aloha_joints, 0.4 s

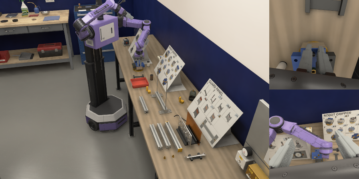R joints 130 39 101 116 86 69 18, 389 48 560, 47 67 -57, 82 -57 0, 94. L joints 85 33 77 103 56 90 -6, 460 85 85, -1 0 -100, -77 -64 1, 15. Torso joints 815. Base. Camera 1741 -1558 1138, -53 65 -54, 78 63 -2
[1.488, 0.580, 1.339, 1.790, 0.984, 1.568, -0.107, 0.15, 2.270, 0.685, 1.759, 2.032, 1.507, 1.201, 0.307, 1.00, 0.815, 0.000, 0.000, 0.000]

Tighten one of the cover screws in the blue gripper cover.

[1.484, 0.581, 1.344, 1.788, 0.975, 1.574, -0.026, 0.02, 2.270, 0.684, 1.758, 2.031, 1.507, 1.201, 0.307, 1.00, 0.814, 0.000, 0.000, 0.000]
